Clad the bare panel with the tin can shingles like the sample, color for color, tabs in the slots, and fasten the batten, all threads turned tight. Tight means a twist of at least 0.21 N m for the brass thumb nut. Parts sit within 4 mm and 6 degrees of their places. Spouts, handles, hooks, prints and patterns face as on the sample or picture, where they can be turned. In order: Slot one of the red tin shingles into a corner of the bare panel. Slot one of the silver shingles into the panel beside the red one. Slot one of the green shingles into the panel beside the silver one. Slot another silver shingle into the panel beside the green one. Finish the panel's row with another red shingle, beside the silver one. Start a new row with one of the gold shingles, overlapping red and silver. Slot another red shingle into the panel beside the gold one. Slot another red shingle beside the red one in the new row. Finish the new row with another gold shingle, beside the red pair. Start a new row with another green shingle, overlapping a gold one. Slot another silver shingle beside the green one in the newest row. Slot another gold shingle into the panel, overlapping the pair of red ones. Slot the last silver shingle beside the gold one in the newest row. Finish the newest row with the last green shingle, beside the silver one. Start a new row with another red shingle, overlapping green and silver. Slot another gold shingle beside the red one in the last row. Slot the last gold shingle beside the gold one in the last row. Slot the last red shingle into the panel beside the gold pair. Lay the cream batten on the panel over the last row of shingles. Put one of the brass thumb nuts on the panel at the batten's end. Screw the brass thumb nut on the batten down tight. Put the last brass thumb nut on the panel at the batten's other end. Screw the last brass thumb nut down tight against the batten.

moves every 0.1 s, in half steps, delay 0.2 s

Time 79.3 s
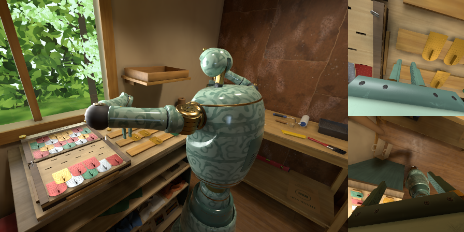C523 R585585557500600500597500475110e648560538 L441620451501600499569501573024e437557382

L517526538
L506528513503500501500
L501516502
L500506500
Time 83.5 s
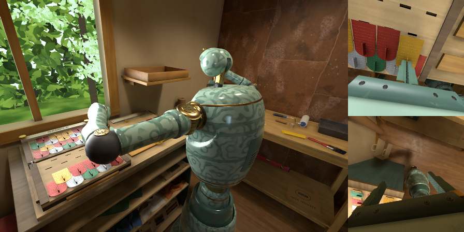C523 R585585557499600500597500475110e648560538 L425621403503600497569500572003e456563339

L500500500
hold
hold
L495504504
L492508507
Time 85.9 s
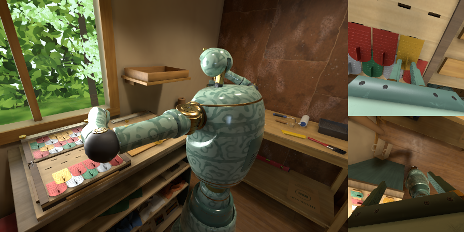C523 R585585557499600500597500475110e648560538 L424626404504600497569499572024e454563341

L521472518
L543478538
L562488559501500502500
L574496570e469482538
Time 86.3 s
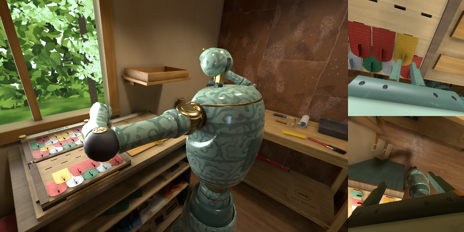C523 R585585557499600500597500475110e648560538 L429620408504600497569500572024e453563343

L580498574
L578498575
L581500576502500499500
L581500576
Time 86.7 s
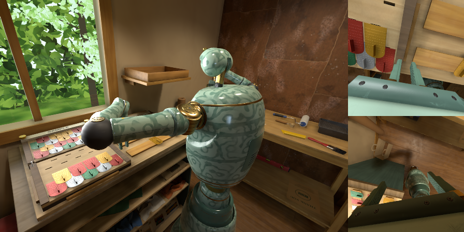C523 R585585557500600500597500475110e648560538 L445620424502600497569501572024e446559354

L581500576
L581500576502500499500e471486601
L581500578503500501500
L581498576
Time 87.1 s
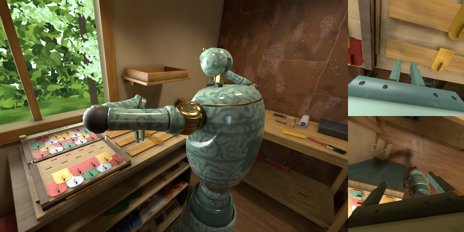C523 R585585557500600500597500475110e648560538 L463620441502600498569500572024e438556375

L581500576
L581500576502500499500
L581500576
L581500578
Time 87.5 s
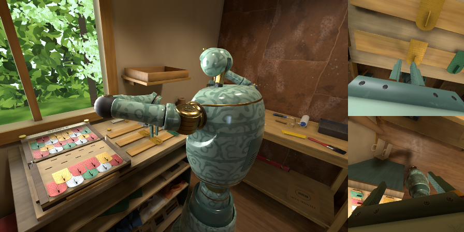C523 R585585557500600500597500475110e648560538 L481620458501600498569501572024e437556402

L581500578504500501500
L579500577
L578502575
L573506570
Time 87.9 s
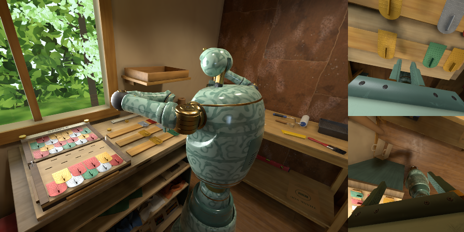C523 R585585557500600500597500475110e648560538 L499620474500600499569501572024e445558427

L551518550
L525530525
L507524508
L501512502
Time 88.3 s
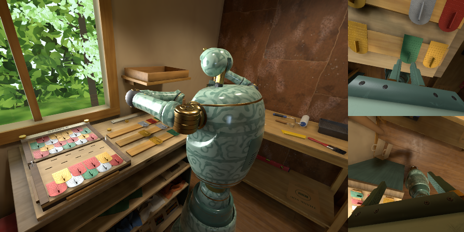C523 R585585557499600500597500475110e648560538 L510624485501600499569500572024e454561441

L501506502
L500504500
hold
hold
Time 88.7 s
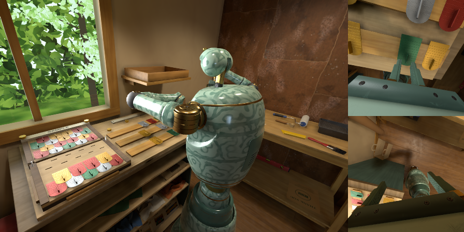C523 R585585557499600500597500475110e648560538 L510626486501600499569500572024e454562441

hold
L501512502501500502500
L501526502
L502526499
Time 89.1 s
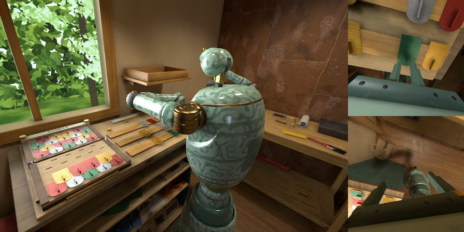C523 R585585557499600500597500475110e648560538 L510627486500600500569500572024e454563441

L502518499
L500508500
hold
hold
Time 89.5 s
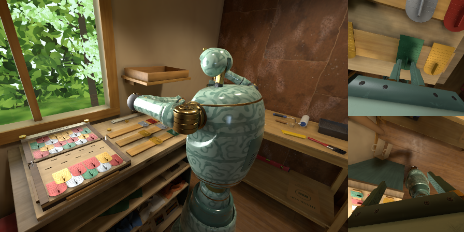C523 R585585557499600500597500475110e648560538 L510632486500600500569500572024e455566441

L501498497500500500476
hold
hold
L500500500
L500496500
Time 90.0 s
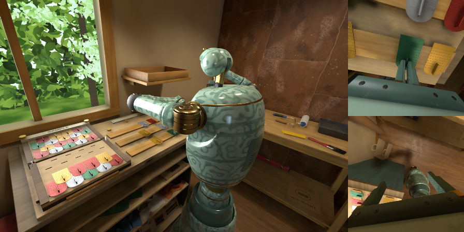C523 R585585557499600500597500475110e648560538 L510632486500600500569500572003e455566441

L500480500
L497458497
L479440482
L461436465
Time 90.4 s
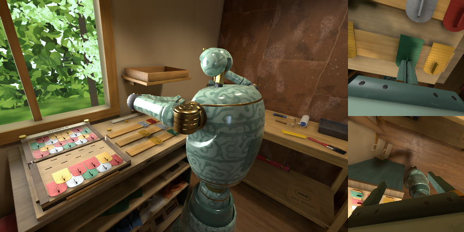C523 R585585557499600500597500475110e648560538 L510629486500600500569500572003e454563441

L442458448
L427482436
L421494430
L421498430
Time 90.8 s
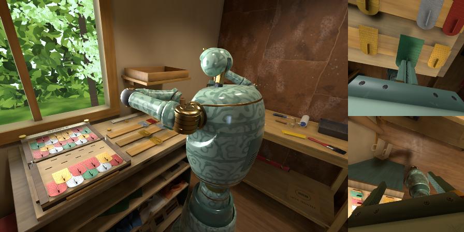C523 R585585557499600500597501475110e648560538 L500618477500600500569500572003e445556426

L419500430497500499500
L419502430
L421502430
L421500430
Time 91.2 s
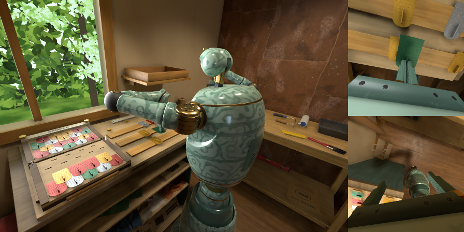C523 R585585557499600500597501475110e649560538 L482617462501600500569499572003e437555402

L422500432498500501500
L419500430
L419500430
L419500428498500501500
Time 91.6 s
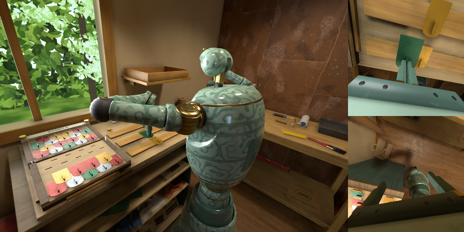C523 R585585557499600500597501475110e649560538 L465617447501600500569499572003e438555377

L419500430
L420502432
L419500430498500501500
L419500428
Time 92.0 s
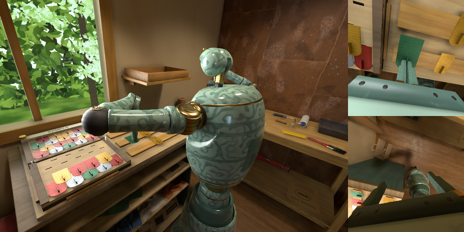C523 R585585557499600500597501475110e649560538 L447617432502600500569499572003e444558358

L419500428496500501500
L419502430
L419502430498500501500
L419500430
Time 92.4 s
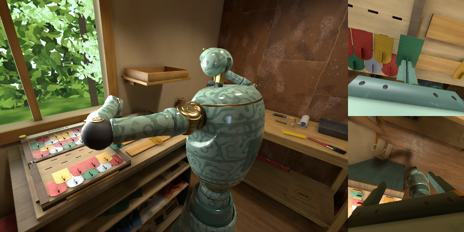C523 R585585557499600500597501475110e649560538 L430617416502600499569500572003e450561347

L417500429498500501500
L419500428
L419500430
L419500430498500501500
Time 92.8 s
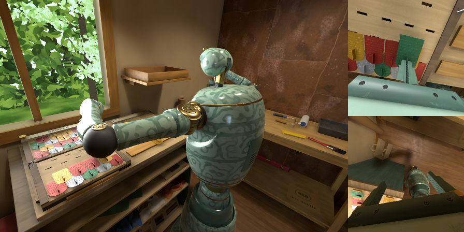C523 R585585557499600500597501475110e648560538 L412617401503600499569499572003e453562343

L417500429
L417500429496500501500e484490520
L419500430e480486528
L427500436e477488533
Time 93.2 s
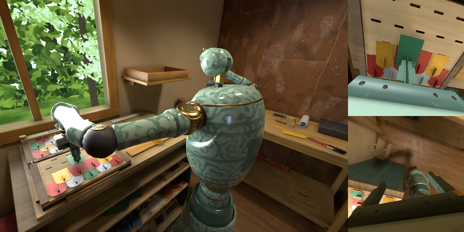C523 R585585557499600500597501475110e649560538 L394618386503600498569499572003e451561346

L448510454e480494528
L470520474
L488516489
L497510497
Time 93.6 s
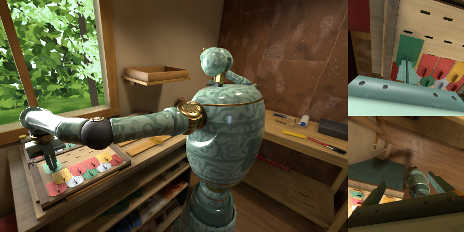C523 R585585557499600500597500475110e649560538 L381619374503600498569500572003e447560351

hold
L500502500
hold
hold
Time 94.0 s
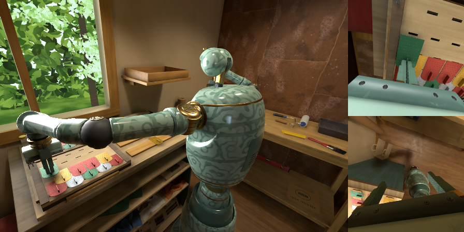C523 R585585557499600500597500475110e649560538 L380622374503600497569500572003e447560352

hold
L498502505499498498500
L494504508
L496506506
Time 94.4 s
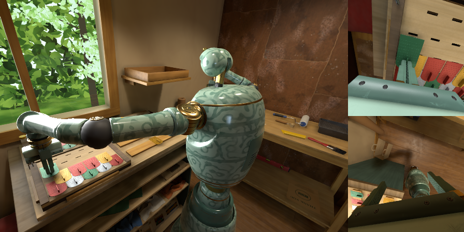C523 R585585557499600500597500475110e648560538 L380622374503600497569500573003e446560353

L499508503
L502512499
L502514499
L499512498
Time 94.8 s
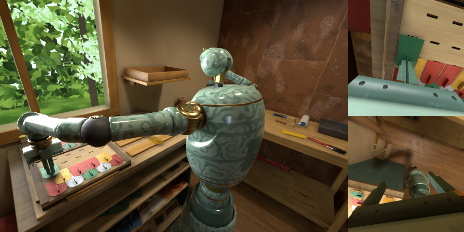C523 R585585557499600500597500475110e648560538 L380624375504600497569500573003e446560354

L499508498
hold
hold
L500500500500500500521
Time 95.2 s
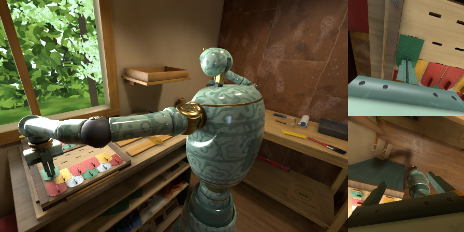C523 R585585557499600500597500475110e648560538 L379626375503600497568500573003e446561354

hold
hold
hold
L502496499
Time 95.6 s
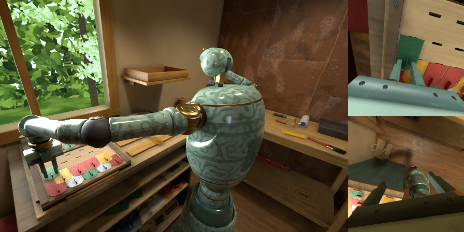C523 R585585557499600500597500475110e649560538 L379626375503600497568500573024e445561354

L502484499
L503472503
L517472519
L535478541
L550486561
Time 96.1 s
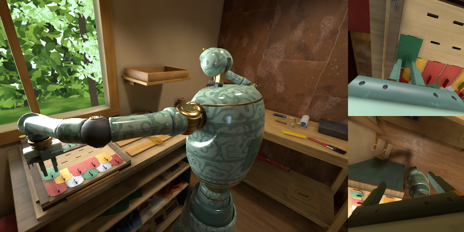C523 R585585557499600500597500475110e648560538 L380622376503600497568500573024e446560353

L562494576
L568500581502500499500
L569502580
L569500580
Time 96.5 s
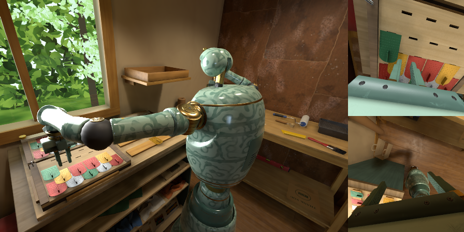C523 R585585557500600500597500475110e648560538 L392620390503600497569500573024e448560349

L568500582502500499500
L568500582
L568500581502500499500e484488527
L568500582
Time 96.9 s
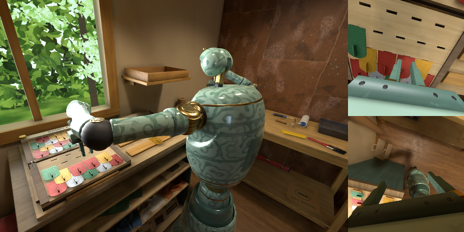C523 R585585557500600500597500475110e648560538 L407620408502600497569500573024e447560352

L568500582
L569502580502500499500
L568500581
L568500582
